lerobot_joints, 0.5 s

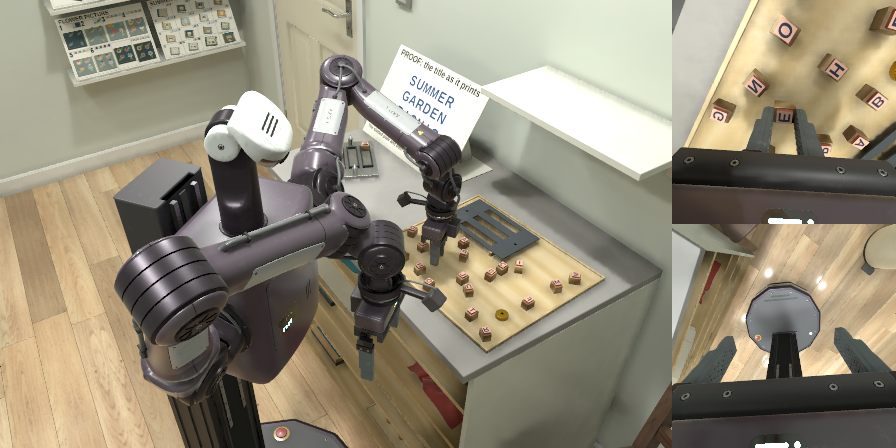R joints 160 21 -113 126 -51 54 -159, 306 -29 229, 0 0 -100, 0 -100 0, 110. L joints 30 118 -40 132 -69 13 113, 284 428 47, 0 0 -100, 8 100 0, 23. Torso joints 624. Base. Camera 531 -653 1004, -34 71 -62, 92 40 -4
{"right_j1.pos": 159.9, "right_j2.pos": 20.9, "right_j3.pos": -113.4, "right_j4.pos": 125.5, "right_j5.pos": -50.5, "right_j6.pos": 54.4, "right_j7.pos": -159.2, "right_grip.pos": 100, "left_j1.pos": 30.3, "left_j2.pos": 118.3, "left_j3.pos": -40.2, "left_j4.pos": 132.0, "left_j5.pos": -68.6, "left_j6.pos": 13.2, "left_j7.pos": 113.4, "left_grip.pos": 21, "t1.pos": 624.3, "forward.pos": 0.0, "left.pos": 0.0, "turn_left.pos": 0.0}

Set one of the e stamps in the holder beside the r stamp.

{"right_j1.pos": 159.9, "right_j2.pos": 20.9, "right_j3.pos": -113.4, "right_j4.pos": 125.5, "right_j5.pos": -50.5, "right_j6.pos": 54.4, "right_j7.pos": -159.2, "right_grip.pos": 100, "left_j1.pos": 37.8, "left_j2.pos": 132.9, "left_j3.pos": -50.9, "left_j4.pos": 129.9, "left_j5.pos": -64.8, "left_j6.pos": 21.7, "left_j7.pos": 91.5, "left_grip.pos": 14, "t1.pos": 624.3, "forward.pos": -0.2, "left.pos": -0.1, "turn_left.pos": 0.0}
